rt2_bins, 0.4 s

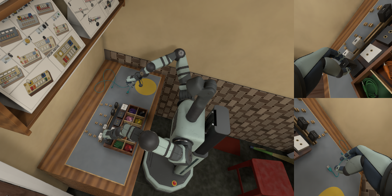R 503 -286 161, 1 1 -100, 100 -1 1, 11, tips 13 23 104, 13 57 105, 5 36 62, -8 33 56. L 532 142 106, 0 0 -100, -100 8 0, 17, tips 13 -24 104, 20 -53 105, 5 -53 105, -8 -36 47. Base. Camera 292 559 1224, 4 -59 -81, -97 -21 10

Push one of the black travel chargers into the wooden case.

0 128 128 128 128 128 128 218 128 128 128 128 128 128 128 128 128 128 128 128 128 128 110 128 128 128 251 130 118 122 127 133 125 127 133 125 128 128 128 128 128 128
